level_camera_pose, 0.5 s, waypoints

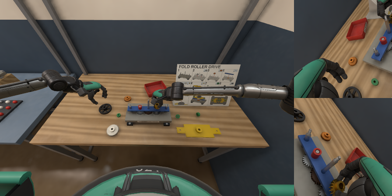R 64 483 374, 0 100 0, -47 1 88, 17, tips 15 30 124, 24 62 125, 6 62 124, -10 40 60, -21 40 54. L -260 412 357, -1 100 0, -48 -1 -88, 41, tips 15 -19 125, 24 -74 125, 6 -75 126, -10 -40 66, -22 -39 59. Base. Head 0 47. Camera 605, 0 75 66, 100 0 0
R516621344500600500453501588017t500500500i500500500m500500500r500500500l500500500 L435603339499600500452499412041t500500500i500500500m500500500r500500500l500500500 B500500500 E500500

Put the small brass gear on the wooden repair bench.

R516616344501600499453501588002t502515495i498490497m500494498r500501497l500501497 Lt500501500i500501500m500501500r500500499l501500500 E500499
